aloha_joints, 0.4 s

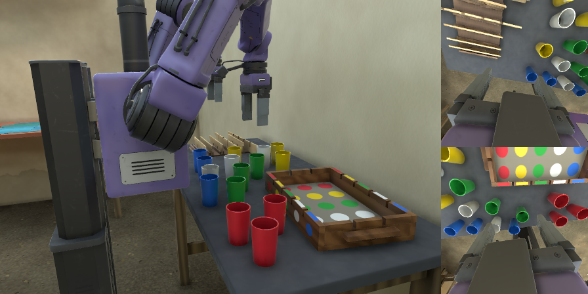R joints 152 10 59 108 -8 -81 90, 358 17 248, 0 0 -100, 0 -100 0, 94. L joints 160 -16 -50 110 52 -84 -33, 374 453 273, 0 0 -100, 0 -100 0, 94. Torso joints 690. Base. Camera 1 -782 384, 29 93 -24, 95 -31 -3
[2.788, -0.283, -0.881, 1.922, 0.902, -1.470, -0.569, 1.00, 2.655, 0.181, 1.028, 1.877, -0.136, -1.421, 1.574, 1.00, 0.690, 0.000, 0.000, 0.000]

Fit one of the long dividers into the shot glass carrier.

[2.792, -0.286, -0.880, 1.926, 0.903, -1.469, -0.570, 1.00, 2.663, 0.184, 1.030, 1.886, -0.136, -1.419, 1.577, 1.00, 0.690, 0.000, 0.000, -0.171]
